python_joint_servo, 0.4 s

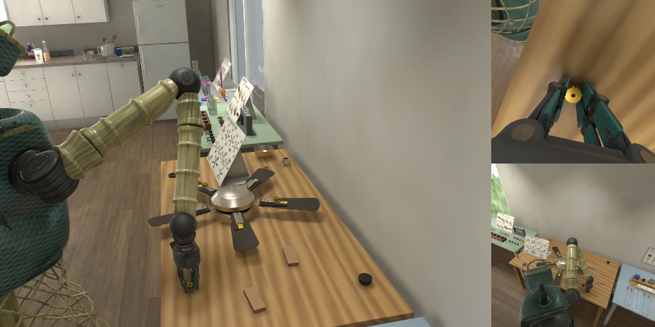R joints 117 13 -43 138 -65 36 -32, 306 -515 784, 0 1 -100, 86 -50 0, 23. Torso joints 663. Base. Camera -517 -1375 1708, 75 54 -39, 58 -82 -4
arm.servo_j([2.043, 0.230, -0.747, 2.417, -1.139, 0.630, -0.559])
arm.gripper.move(0.023)
torso.move(0.663)
base.move(0.000, 0.000, 0.000)

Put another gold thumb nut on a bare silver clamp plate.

arm.servo_j([2.134, 0.113, -0.754, 2.400, -1.354, 0.582, -0.596])
arm.gripper.move(0.014)
